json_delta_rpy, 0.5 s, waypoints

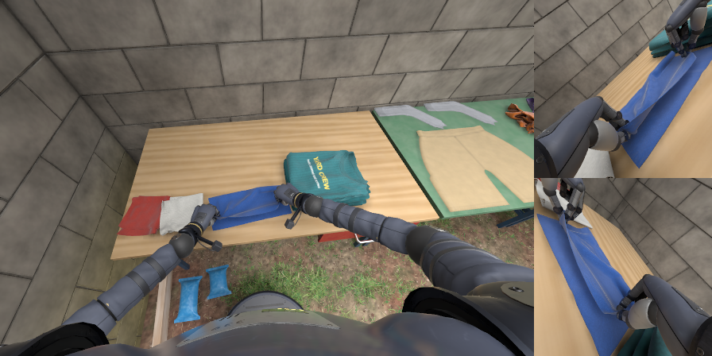R 537 -94 828, 27 11 -96, 72 63 28, 0, tips 11 40 124, 17 50 125, 6 45 63, -10 43 56, -22 42 51. L 484 169 832, 35 -11 -93, -89 29 -36, 0, tips 15 -42 124, 24 -47 124, 6 -48 125, -10 -43 56, -22 -42 51. Base. Head -5 55. Camera 121 -7 1596, 57 -5 -82, -9 -100 0

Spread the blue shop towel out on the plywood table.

{"right": {"position": {"x": -11.5, "y": -3.1, "z": -3.5}, "rotation": {"roll": -3.7, "pitch": 5.0, "yaw": 1.8}, "thumb": {"thumb_x": 8.7, "thumb_y": 33.7, "thumb_z": -16.7}, "index": {"index_x": 6.7, "index_y": -32.6, "index_z": -18.4}, "middle": {"middle_x": 0.0, "middle_y": -0.8, "middle_z": 0.6}, "ring": {"ring_x": -0.1, "ring_y": 0.2, "ring_z": -0.2}, "little": {"little_x": 0.7, "little_y": -0.8, "little_z": 0.1}}, "left": {"position": {"x": -12.5, "y": -1.3, "z": -5.2}, "rotation": {"roll": 2.6, "pitch": 7.7, "yaw": -2.5}, "thumb": {"thumb_x": 4.5, "thumb_y": -31.9, "thumb_z": -16.6}, "index": {"index_x": -6.2, "index_y": 14.3, "index_z": -6.6}, "middle": {"middle_x": -1.6, "middle_y": 15.9, "middle_z": -9.2}, "ring": {"ring_x": -0.2, "ring_y": -0.3, "ring_z": -0.2}, "little": {"little_x": 0.4, "little_y": 0.2, "little_z": 0.2}}, "head": {"pan": 0.1, "tilt": 0.0}}
